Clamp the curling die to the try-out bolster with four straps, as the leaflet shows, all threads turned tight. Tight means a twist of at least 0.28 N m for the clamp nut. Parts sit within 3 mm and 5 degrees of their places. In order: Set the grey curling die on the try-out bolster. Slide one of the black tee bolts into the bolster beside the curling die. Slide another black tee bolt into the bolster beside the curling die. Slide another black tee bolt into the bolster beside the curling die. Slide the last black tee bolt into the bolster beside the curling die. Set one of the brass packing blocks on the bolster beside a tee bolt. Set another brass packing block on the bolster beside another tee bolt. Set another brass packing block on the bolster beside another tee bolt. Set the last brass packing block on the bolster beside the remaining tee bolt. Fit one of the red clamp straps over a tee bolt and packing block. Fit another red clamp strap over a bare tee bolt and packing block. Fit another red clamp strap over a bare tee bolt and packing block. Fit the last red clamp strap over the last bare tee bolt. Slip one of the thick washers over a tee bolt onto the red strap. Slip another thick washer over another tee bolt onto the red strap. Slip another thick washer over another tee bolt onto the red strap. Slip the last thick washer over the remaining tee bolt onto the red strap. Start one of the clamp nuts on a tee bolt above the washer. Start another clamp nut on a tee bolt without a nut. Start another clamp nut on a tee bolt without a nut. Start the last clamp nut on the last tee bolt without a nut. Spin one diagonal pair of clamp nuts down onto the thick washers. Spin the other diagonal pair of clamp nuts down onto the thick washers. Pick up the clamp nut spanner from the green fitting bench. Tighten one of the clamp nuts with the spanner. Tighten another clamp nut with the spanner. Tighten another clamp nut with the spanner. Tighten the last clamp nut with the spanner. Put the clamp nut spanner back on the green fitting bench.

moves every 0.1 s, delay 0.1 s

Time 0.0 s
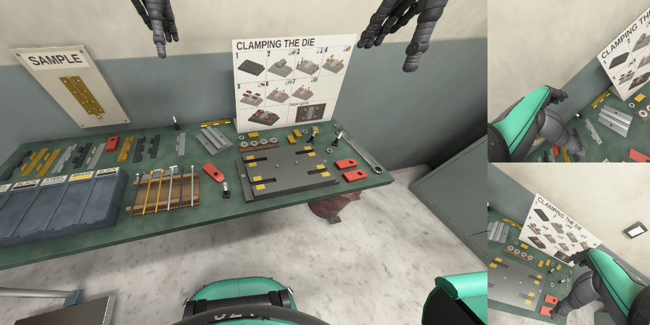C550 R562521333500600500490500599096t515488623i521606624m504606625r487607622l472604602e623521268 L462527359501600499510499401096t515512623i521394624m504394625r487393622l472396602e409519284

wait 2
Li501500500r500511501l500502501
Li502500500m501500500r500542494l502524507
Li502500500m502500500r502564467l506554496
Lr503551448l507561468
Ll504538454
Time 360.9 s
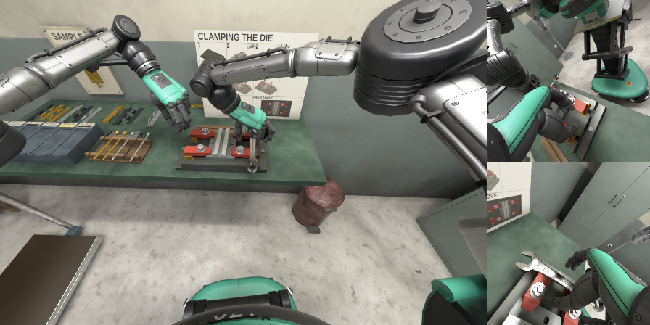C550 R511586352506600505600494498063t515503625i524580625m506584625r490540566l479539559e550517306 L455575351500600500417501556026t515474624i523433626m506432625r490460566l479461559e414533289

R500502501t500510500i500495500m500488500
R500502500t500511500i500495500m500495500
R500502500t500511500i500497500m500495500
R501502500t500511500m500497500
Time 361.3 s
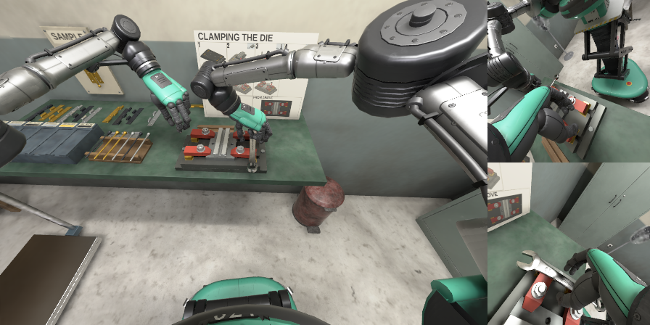C550 R511587353506600505600494498042t515515625i524571625m506573625r490540566l479539559e550517306 L455575351500600500417501556026t515474624i523433626m506432625r490460566l479461559e414533289

R501502500t500504499i500497499m500495499
R500502500t501516496i499491498m500490497r500501498l500500498
R500502500t500502500i500501500m500500501r500501500l500500501
Rt500511498i500497499m500497499r500500499l500500499
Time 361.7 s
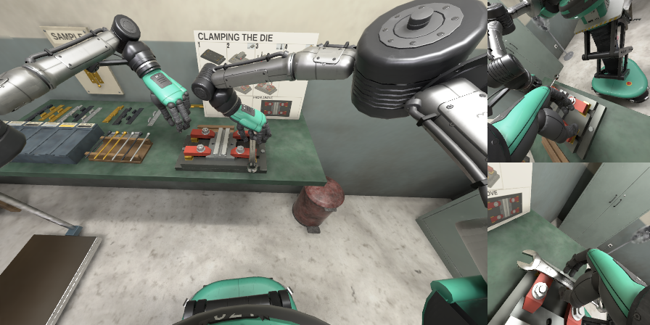C550 R511588353506600505600494498021t516528623i523564624m506564624r490540565l479539559e550518306 L455575351500600500417501556026t515474624i523433626m506432625r490460566l479461559e414533289

R500501500t499495502i501505501m500505501r500500501l500500501
hold
Rr500500501
hold
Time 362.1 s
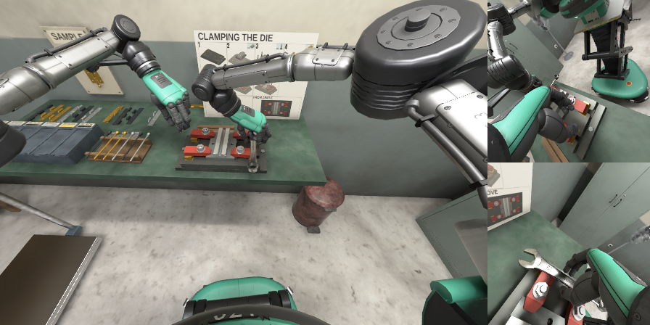C550 R511588353506600505600494498028t515525624i524569625m506569625r490540566l479539559e550518306 L455575351500600500417501556026t515474624i523433626m506432625r490460566l479461559e414533289

hold
Rt500506500i500495500m500495500
Ri500490500m500490500
Rt500506500i500496500m500496500
Rt500505500i500495500m500495500
Rt501507498i499497499m500497499
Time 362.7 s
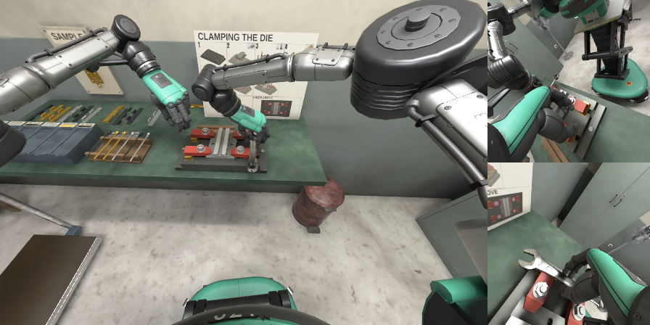C550 R511588353506600505600494498018t515529625i524563625m506562625r490540566l479539560e550518306 L455575351500600500417501556026t515474624i523433626m506432625r490460566l479461559e414533289

Rt502523491i498488496m499489495r500500498l500501498
Rt504536483i497482493m499483492r500500497l501500497
Rt504535483i497482493m499483492l501500497
Rt505535483i497481492m499482491r500500497l501501497
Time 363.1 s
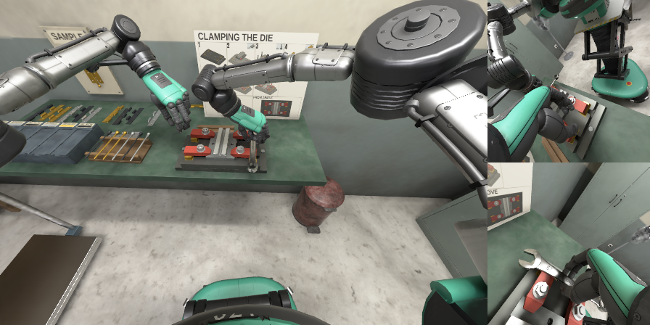C550 R511588353506600505600494498014t515532624i524562625m506561625r490540564l479539558e550518306 L455575351500600500417501556026t515474624i523433626m506432625r490460566l479461559e414533289

Rt504534484r500500497l501500498
Rt504531486i497482493m499483492l500500498
Rt504529487i496484494m499485493r500500497l500500498
Rt504526489i496486495m499486494l500500498
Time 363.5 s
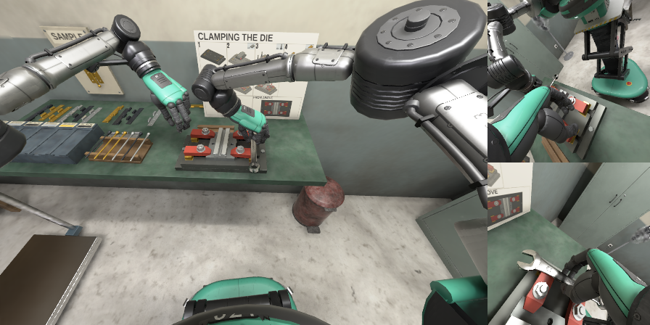C550 R511588353506600505600494498013t515532624i525561625m507561625r490540561l479540555e550518306 L455575351500600500417501556026t515474624i523433626m506432625r490460566l479461559e414533289

Rt503524491i497487496m498487495r500501497l500501498
Rt503522492i498488496m499488495l500501498
Rt503521492m499489495
Rt503520493i498489496m500490495r499501499l500501499
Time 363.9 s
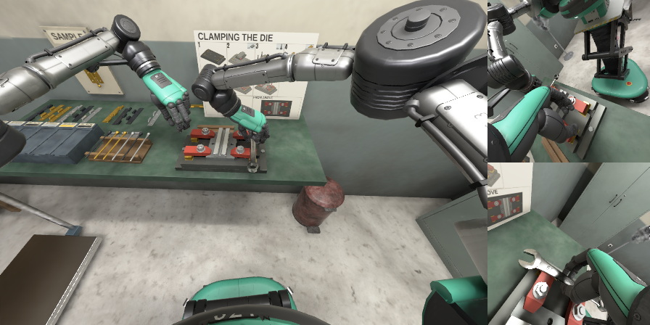C550 R511588353506600505600494498014t515532624i524562625m506561625r490541558l479540552e550518306 L455575351500600500417501556026t515474624i523433626m506432625r490460566l479461559e414533289

Rt502519493r499501499l500501499
Rt502520493
Rt502523492i499488496m499489495r500501499
Rt503525490i499487495m499488494
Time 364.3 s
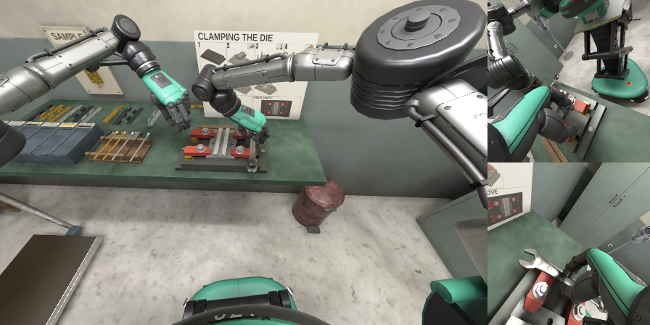C550 R511588353506600505600494498014t515531624i523561625m506561625r490542557l478542551e550518306 L455575351500600500417501556026t515474624i523433626m506432625r490460566l479461559e414533289

Rt503527489i498486495r500501499
hold
hold
R500498500m499487494
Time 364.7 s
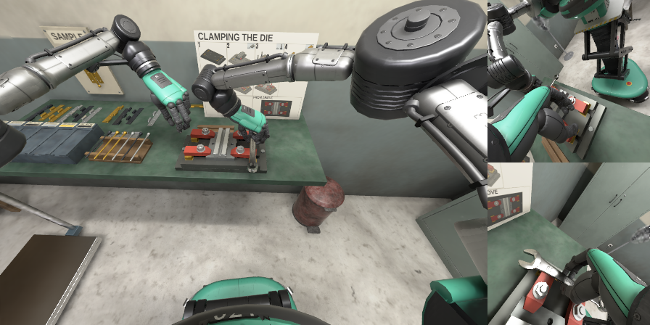C550 R511588353506600505600494498014t515532624i523561625m506561625r490543556l478542551e550518306 L455575351500600500417501556026t515474624i523433626m506432625r490460566l479461559e414533289

R500495500
R501489500
R502485500500498500500
R504482500499493500500t502526490m500488495
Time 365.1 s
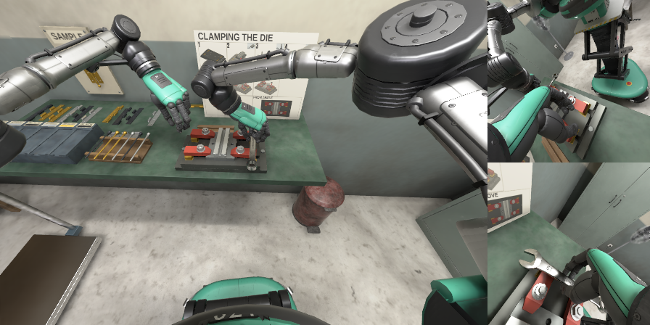C550 R511586353506600505600494499014t515532624i523561625m505561625r490543556l478542551e550518306 L455575351500600500417501556026t515474624i523433626m506432625r490460566l479461559e414533289

R508483501499486500500
R513487503499478500500
R516492504499471500500t503525490i498487495e532481494
R518495505499467499500t503524491e535481492
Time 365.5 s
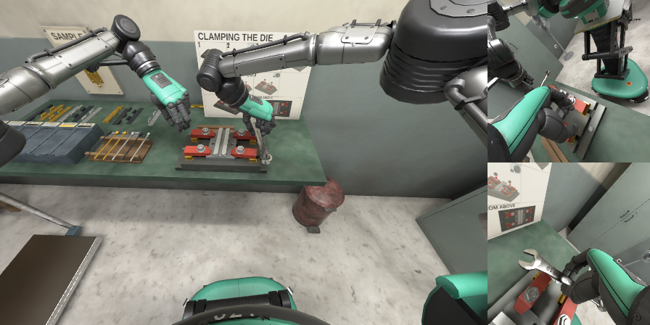C550 R515580354505600505597494523014t514532624i523561625m505561625r490543556l478542551e557512305 L455575351501600500417501556026t515474624i523433626m506432625r490460566l479461559e415533289

R519497505499466499500e539484490
R520497505499465499500
R520498504499465499500
R520497505499465499500
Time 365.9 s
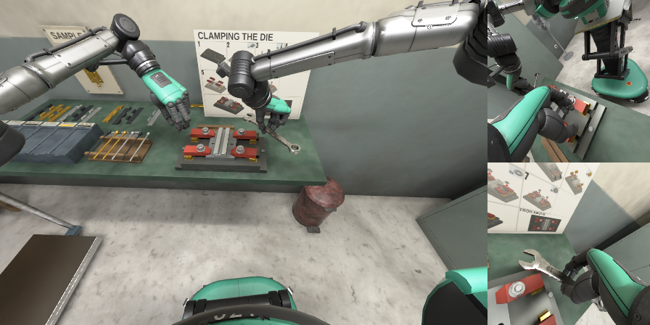C550 R523579356504600506574493567014t514532624i523561625m505561625r490543556l478542551e573505301 L455574351501600500417501556026t515474624i523433626m506432625r490460566l479461559e414532289

R519499505499466499500e544498482
R517501504499469499500e538500482
R514504503500474499500e530503485
R510508502500481499500e523508490
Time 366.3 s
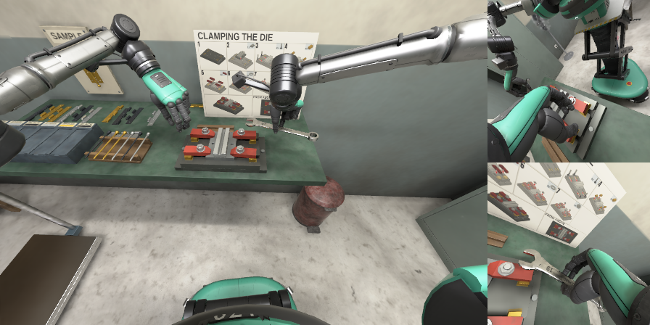C550 R530579358503600506535494594014t514532624i523561625m505561625r490543556l478542551e591505294 L455574351500600500417501556026t515474624i523433626m506432625r490460566l479461559e414532289

R506509501500489500500e517513495
R503509500500495500500e508513500
R501507500e504509501
Rt502523492i499488496m500489495e501504501
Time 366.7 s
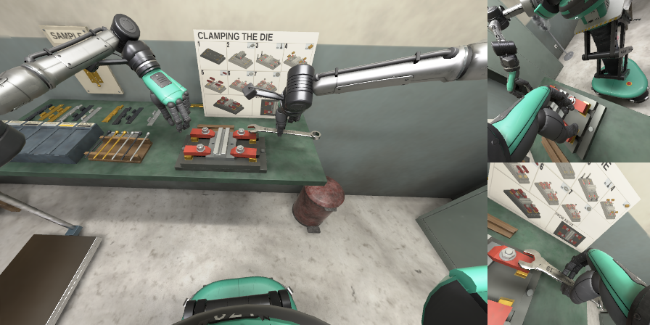C550 R532583359503600506520493598014t514532624i523561625m505561625r490543556l478542551e598509292 L455574351500600500417501556026t515474624i523433626m506432625r490460566l479461559e414533289

hold
hold
Ri498489496
Rt503522492
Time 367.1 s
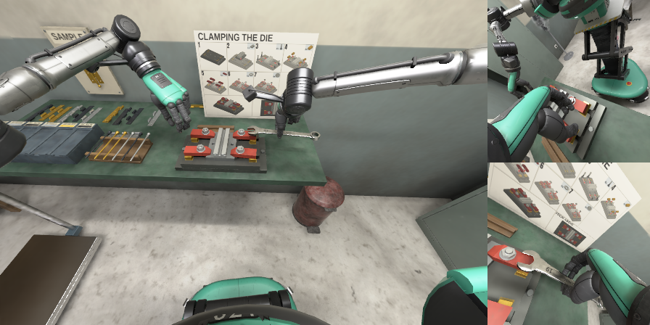C550 R533584359503600506520493598014t514531624i524560625m506561625r490543556l478542551e598510292 L455575351500600500417501556026t515474624i523433626m506432625r490460566l479461559e414533289

R499500501
R497501502
R494501502t503523491
R491500501
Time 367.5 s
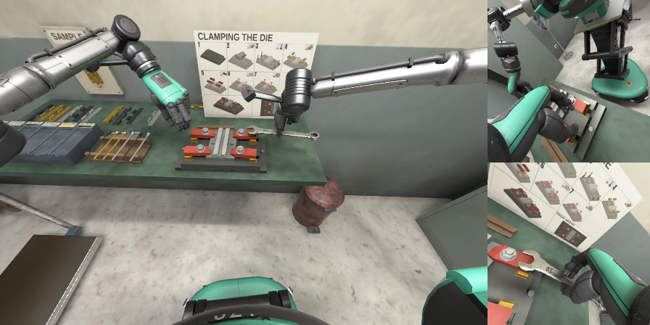C550 R532584359503600506520493598014t514531624i524561625m506561625r490543556l478542551e598511293 L455575351500600500417501556026t515474624i523433626m506432625r490460566l479461559e414533289

R490500500
R491499500t503525491i498488496m500488494
R494499499
R496499499
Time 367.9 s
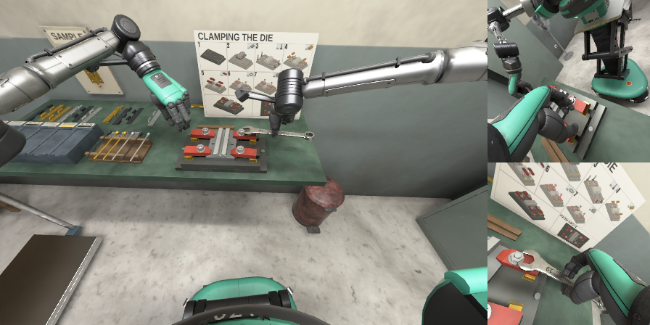C550 R528585360503600506521493598014t514531624i524561625m506561625r490543556l478542551e595511295 L455575351500600500417501556026t515474624i523433626m506432625r490460566l479461559e414533289

hold
hold
R498499500t503524492
R495499499
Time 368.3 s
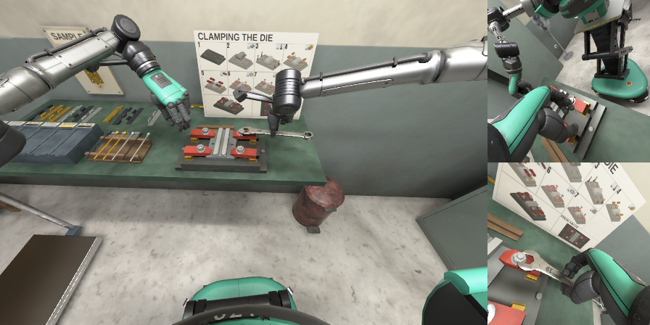C550 R527585360503600506521493598014t514531624i524561625m507561625r490543556l478542551e594511295 L455575351500600500417501556026t515474624i523433626m506432625r490460566l479461559e414533289

R493499499
R492499499t503522492i499490496m499490495
R494498499500501500500t503521492
R497498498500502500500t503520493i499491497m499490496
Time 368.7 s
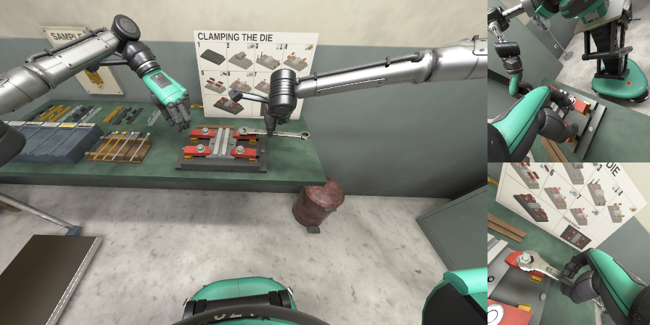C550 R524585359503600506521493598014t514531624i524561625m506561625r490543556l478542551e592511296 L455575351500600500417501556026t515474624i523433626m506432625r490460566l479461559e414533289

R497499493500508500500t503521493i498490497
R496499488500514500500t503524491i498489496m499488495
R493499483500520500500e479496508
R491499481500525500500e474497510
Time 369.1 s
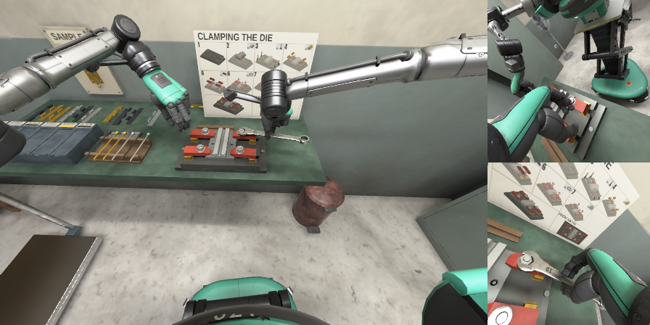C550 R523585356503600506535494594014t514532624i524561625m506561625r490543556l478542551e589510298 L455575351500600500417501556026t515474624i523433626m506432625r490460566l479461559e414533289

R488499480500528500500t504523492e469498511
R486498481500528500500
R485500482500527500500
R484499484500525500500
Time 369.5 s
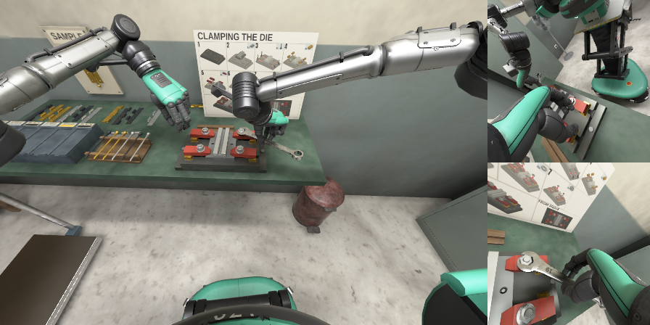C550 R519585348505600504568493573014t514532624i524561625m506561625r490543556l478542551e578509302 L455574351500600500417501556026t515474624i523433626m506432625r490460566l479461559e414533289

R487499488499520500500
R490499492499514500500
R494499496500507500500
Rt504521492m500488494
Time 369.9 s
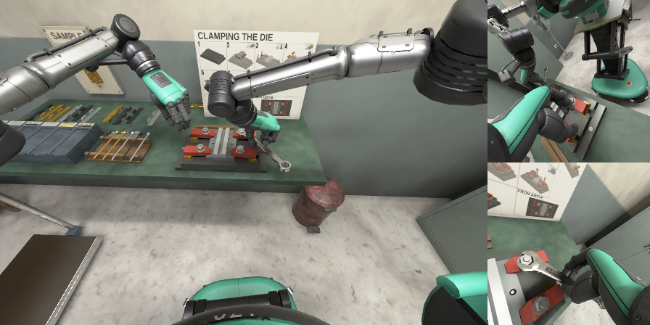C550 R515585344506600502584494554014t514532624i524561625m506561625r490543556l478542551e568512304 L455574351500600500417501556026t515474624i523433626m506432625r490460566l479461559e414532289

hold
hold
R501499501500497500500t504523492i497488496
R503499502500495500500t504524491i497487495m499487494
R505499502500495500500t504525490
